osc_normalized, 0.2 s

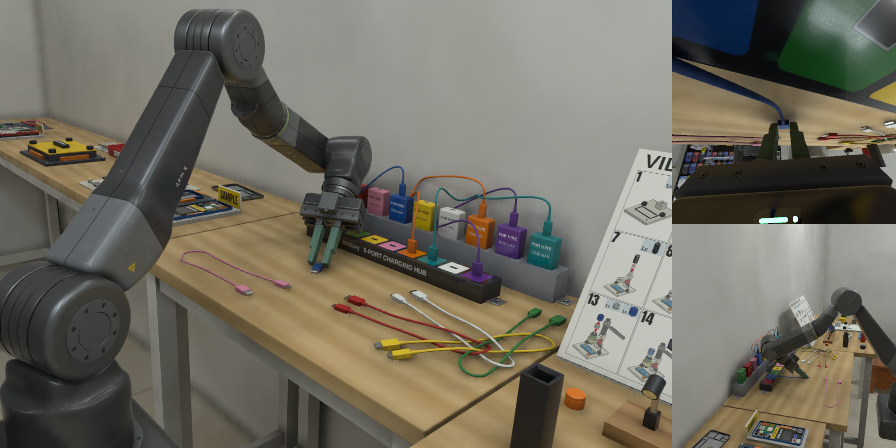R 516 57 19, -62 -34 -71, 49 -87 0, 16. Base. Camera -130 -672 385, 65 70 -29, 74 -67 4

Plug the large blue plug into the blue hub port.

[0.001, -0.001, -0.020, 0.000, 0.000, 0.000, 0.74, 0.000, 0.000, 0.000]
